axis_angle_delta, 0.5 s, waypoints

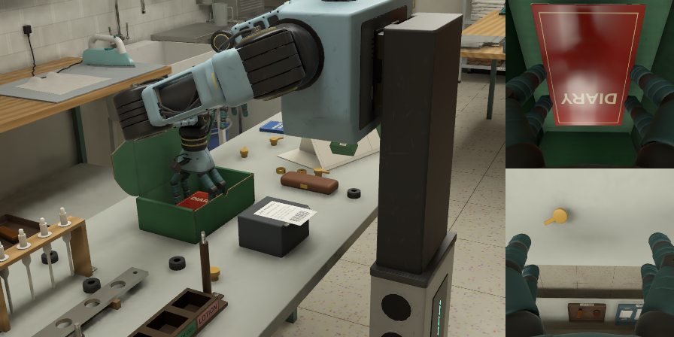R 551 -374 134, 0 0 -100, -4 100 0, 112, tips 19 -66 131, 19 66 131, -19 66 131, -19 -66 131. L 425 -29 40, 0 0 -100, 100 -1 0, 79, tips 19 46 131, 19 -49 131, -19 -49 131, -19 47 131. Base. Camera -419 1114 662, 48 -80 -36, -86 -50 -4

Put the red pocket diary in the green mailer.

right position: 0.1 0.0 0.0; thumb: 0.0 0.0 0.0; index: 0.0 0.0 0.0; middle: 0.0 0.0 0.0; ring: 0.0 0.0 0.0
left position: -0.2 -0.1 -1.8; rotation: -0.27 -0.40 -0.87 0.6; gripper: 6.4; thumb: 0.0 -1.6 0.0; index: 0.0 2.6 -0.1; middle: 0.0 2.5 -0.1; ring: 0.0 -2.2 -0.1
base: 0.0 0.0 0.0
